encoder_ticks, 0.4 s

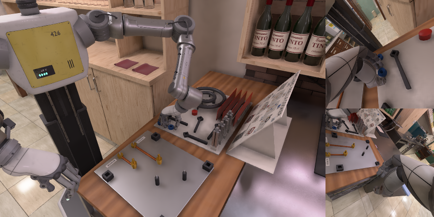R joints 47 65 -50 130 64 -61 22, 564 -175 221, 0 -1 -100, 64 77 0, 38, tips 14 24 134, 25 78 135, 6 78 135, -11 78 131. L joints 56 70 -86 110 111 -74 -117, 418 353 24, 0 0 -100, 92 39 0, 36, tips 14 -25 134, 26 -77 136, 7 -77 135, -11 -43 72. Torso joints 863. Base. Camera 990 -165 676, -63 52 -58, 66 75 -5
2579,2784,1484,3523,2772,1358,2303,38,14,24,134,25,78,135,6,78,135,-11,78,131,2688,2850,1075,3294,3309,1210,720,36,14,-25,134,26,-77,136,7,-77,135,-11,-43,72,863,0,0,2048

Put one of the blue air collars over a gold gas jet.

2579,2784,1484,3523,2772,1358,2303,38,14,23,134,25,78,136,6,78,135,-11,78,131,2687,2849,1075,3294,3307,1211,720,27,15,-30,134,26,-71,136,7,-72,135,-11,-43,72,863,0,0,2048
